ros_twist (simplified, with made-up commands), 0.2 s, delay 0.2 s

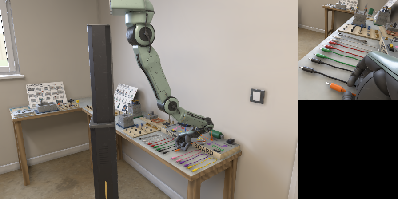R 370 201 -4, -39 -17 -90, -39 92 0, 4, tips 23 40 129, 24 73 131, 8 52 89, -14 48 80. Base. Camera -58 -1091 671, 16 96 -23, 99 -16 0

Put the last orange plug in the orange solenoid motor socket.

twist: {linear: {x: -0.002, y: 0.001, z: -0.003}, angular: {x: 0.00, y: 0.00, z: 0.00}}
gripper: {position: 0.004}
thumb: {thumb_x: 0.000, thumb_y: 0.000, thumb_z: 0.000}
index: {index_x: 0.000, index_y: 0.000, index_z: 0.000}
middle: {middle_x: 0.000, middle_y: 0.000, middle_z: 0.000}
ring: {ring_x: 0.000, ring_y: 0.000, ring_z: 0.000}
cmd_vel: {linear: {x: 0.000, y: 0.000}, angular: {z: 0.00}}
